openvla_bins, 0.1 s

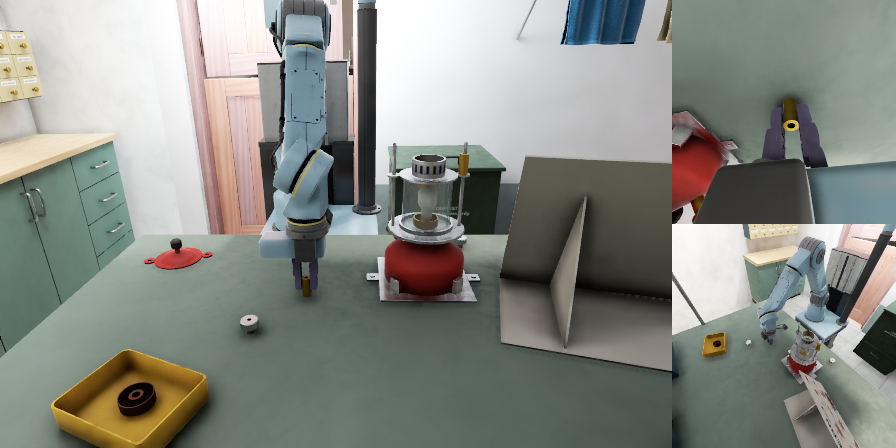R -44 98 739, 3 92 38, -100 1 7, 14. Base. Camera 405, -3 -92 -39

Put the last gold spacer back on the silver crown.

131 115 124 128 128 128 0 128 128 128
